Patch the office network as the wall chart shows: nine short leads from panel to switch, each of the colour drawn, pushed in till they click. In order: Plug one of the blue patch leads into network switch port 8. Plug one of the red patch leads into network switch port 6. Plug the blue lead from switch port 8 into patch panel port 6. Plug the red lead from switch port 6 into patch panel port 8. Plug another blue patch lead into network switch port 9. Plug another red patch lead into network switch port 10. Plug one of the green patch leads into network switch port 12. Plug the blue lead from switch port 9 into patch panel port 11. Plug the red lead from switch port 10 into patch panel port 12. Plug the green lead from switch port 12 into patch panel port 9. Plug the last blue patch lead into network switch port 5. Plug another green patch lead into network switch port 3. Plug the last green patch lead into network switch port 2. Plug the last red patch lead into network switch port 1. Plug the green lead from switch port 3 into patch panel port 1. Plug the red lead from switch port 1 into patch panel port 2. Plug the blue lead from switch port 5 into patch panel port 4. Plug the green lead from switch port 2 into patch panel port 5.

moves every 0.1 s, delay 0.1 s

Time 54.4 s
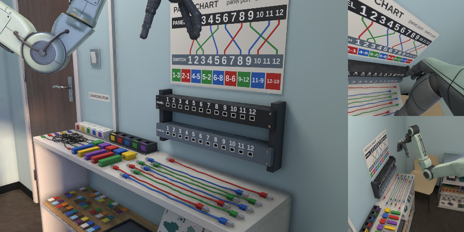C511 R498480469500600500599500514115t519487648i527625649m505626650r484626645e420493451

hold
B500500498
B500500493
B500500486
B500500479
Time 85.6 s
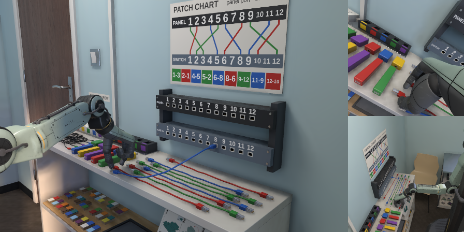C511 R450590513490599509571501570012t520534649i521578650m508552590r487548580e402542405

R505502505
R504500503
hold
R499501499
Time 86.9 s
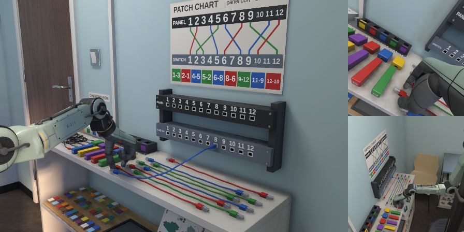C511 R451592514490599510571501570011t520535649i521578650m508552590r487548580e402542406

Rt500505500i501495500
Rt500505500i500495500
Rt500505500i500495500
Rt500505500i500495500
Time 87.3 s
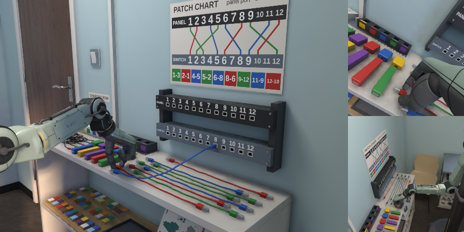C511 R451592513490599510571501570004t520539649i521571650m508552590r487548580e402542406

Rt500504499i500497499
Rt500508497i501493497m500500497r500501498
Rt501513495i502489495m500499496r500500496
Rt501513496i502488496
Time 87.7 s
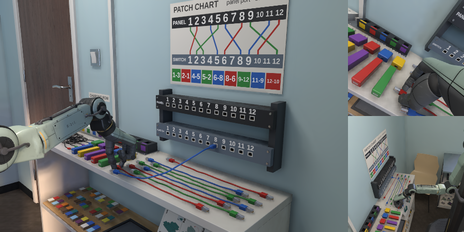C511 R451592514490599509571501570002t519541649i521570650m508553588r487549579e402542406

Rm500500496r500500496
Rm500500496r500500497
Rm500500496r500500497
Rm500500496r500501497
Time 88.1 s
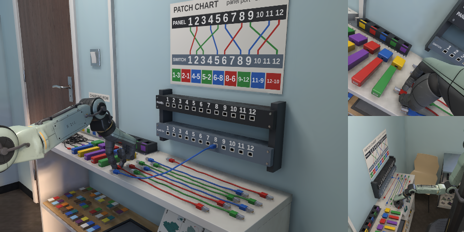C511 R451592514490599510571501570000t519541648i522569650m508552583r487548574e402542406

hold
R500498500m500500496r500501497
R501495499500501500500
R506489497500504500500t502510497i502491497m500501497r500501497
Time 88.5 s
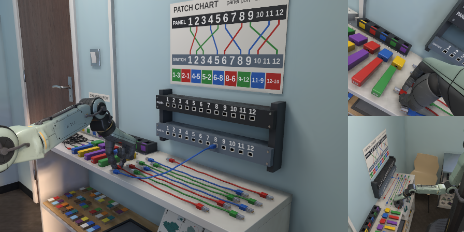C511 R451592513490599509572501570000t519541648i522569650m508552579r487550571e402542406

R512485495499509500500t502506499i501495499m500501498
R520483491498515500500t501505499m500501499r500501499
R527483488498520501500m500500501
R532484486498524501500t501507498i500493498
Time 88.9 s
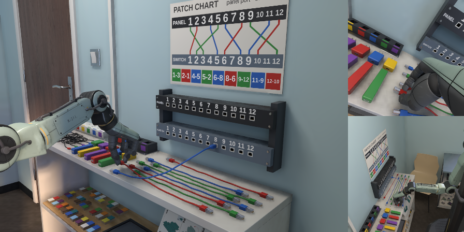C511 R457585510491599510583502556002t519541649i522570650m508553577r487551568e404541408

R535485485498526501500t502508498i501492497m500501500r500501500
R536486484499528500500t502510497i502490496m500501499
R536486484499529500500t502511496i502489496r500501499
R536486484499528500500t502512496i502489496m500500499
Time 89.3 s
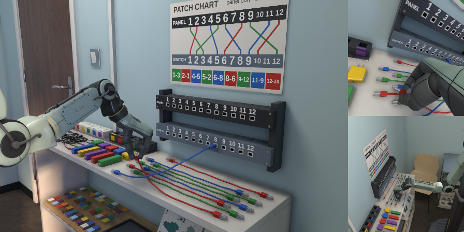C511 R473579503493599512598504519002t520541649i522569650m508554577r487552568e408539413

R536485484499528500500t502512496
R536486484500529499500
R536486484500529499500
R535486484499529498500i501488496
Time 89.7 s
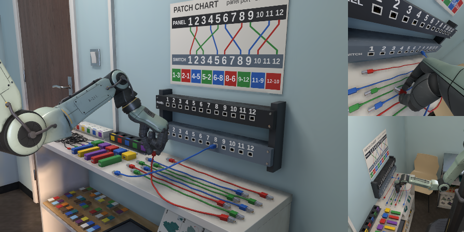C511 R489573496499599514597504476001t520542648i522570650m508554576r487552568e416534421

R535486484499528498500
R534487486499526498500
R531488490498523498500
R525491495498517498500
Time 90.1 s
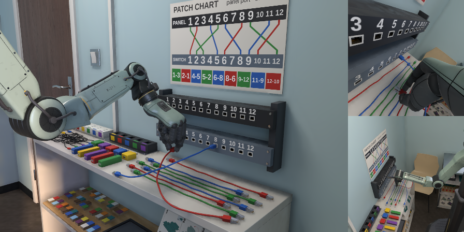C511 R504567490507599512580502440001t520542648i522570650m508554576r487552568e426527430

R518494499499511498500
R510497501500506499500t502511497i502489497
R505498502t501507498i501493498
R502500502t501505499i500495499
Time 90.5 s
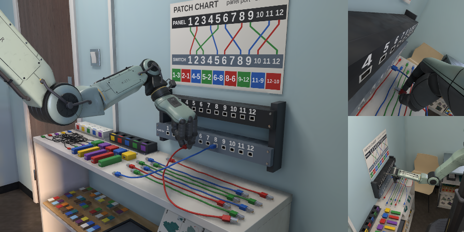C511 R511565489510599510570500428001t520542648i522570650m508554576r487552568e430522434

Rm500500501r500499501
Ri501495498m500500502r500499502
Ri501494498
hold
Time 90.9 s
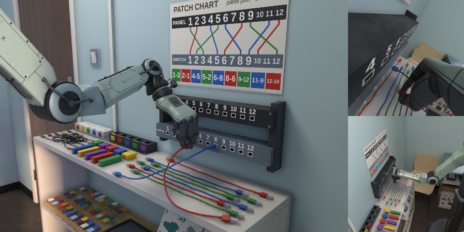C511 R511565490510599510570500428002t520541648i521570650m508554577r487551569e430522435

R501499501499500500500
R503499503498499500500
R504499505497499501500
R505500506497500501500
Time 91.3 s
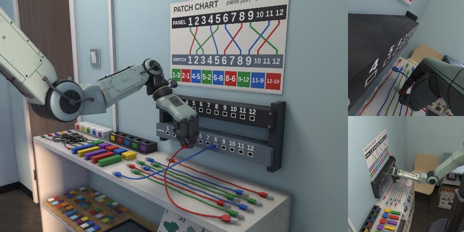C511 R512565490510599508570499429002t520541648i521570650m508554578r487551569e431520437

R506499507497500500500
R505499506497499500500
R505499506497499501500
R506500506497499501500
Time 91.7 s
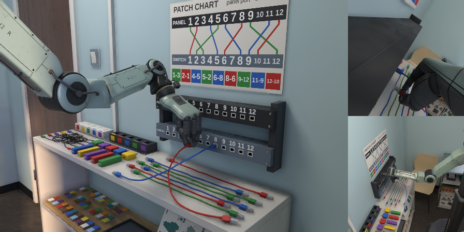C511 R514565493509600503571496430002t520541648i521570650m508554578r487551569e434515441

R507499507497499501500
R506499507
R505499505499500500500
R503499503
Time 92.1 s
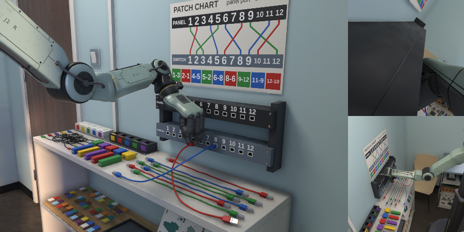C511 R517565496507600500572494431002t520541648i521570650m508554578r487551569e437510445

hold
R501500501
hold
R500499500
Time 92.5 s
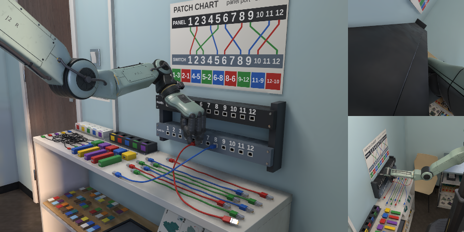C511 R518565497508600499572494430002t520541648i521570650m508554578r487551569e438509446

hold
hold
R501500500
hold
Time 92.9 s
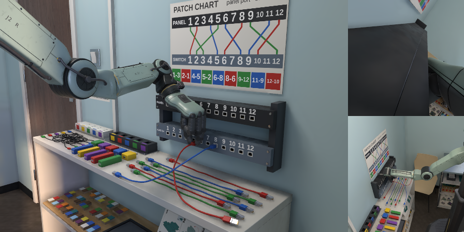C511 R518564497508600499572494430002t520541648i521570650m508554578r487551569e438509446

R501500501
R501500501
R502500501
R502500502
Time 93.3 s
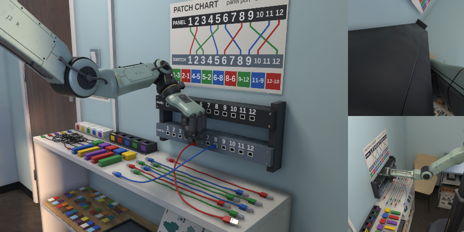C511 R519565497508600499572494430002t520541648i521570650m508554578r487551569e438508446

R502500502
R502500502
hold
hold
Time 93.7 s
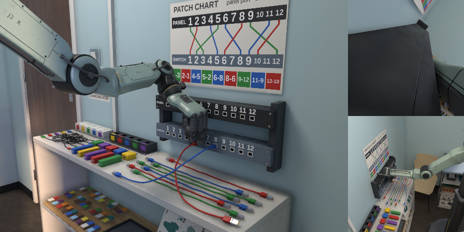C511 R519565498507600499572494430002t519541648i521570650m508554578r487551569e439507447

Rt503506499i501493498
Rt503508498i501492497m500500499r500500499
Rt503510498i502490497
R501499502t503511497i502489496
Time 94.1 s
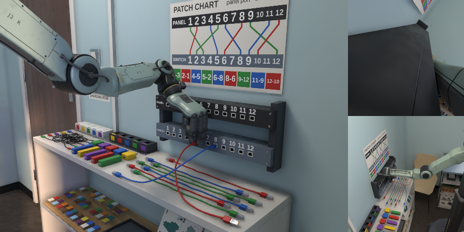C511 R519565498508600499572494430002t519541649i521570650m508554577r487551569e439507447

R503499503t503512496i502488496m500500499r500501499
R503500503
R503500503m500500499
R503500504t504511497
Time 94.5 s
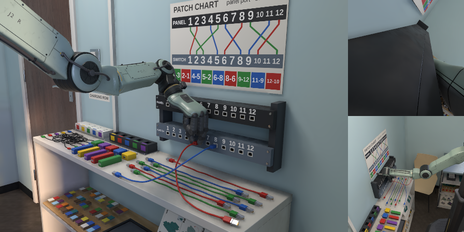C511 R520565498507600499571494430001t518542648i521570650m508554576r487552568e440505448

R503500504
hold
hold
hold
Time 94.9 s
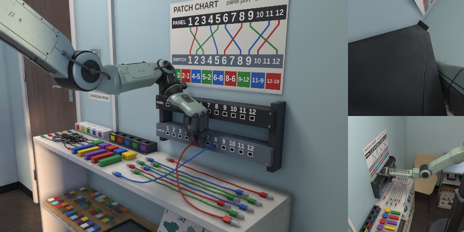C511 R520565499508600499571494430001t519542648i521570650m508554576r487552568e440505448

R501500501t503508498i501491497
R499500500500500499500t501503499i500497499
R497501498505501494500t500499500i500501500
R496502497510503489500
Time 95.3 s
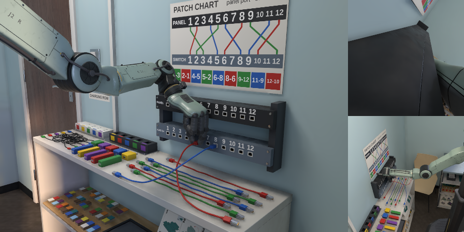C511 R520565499512599502571493430003t519541648i521571650m508554576r487552568e438509446

R494502494513504486500t500499500i500501500
R492503493516505483500t500499500
R491505492519506480500t500497500i500503500
R491506492521506478500t500496500i499505500
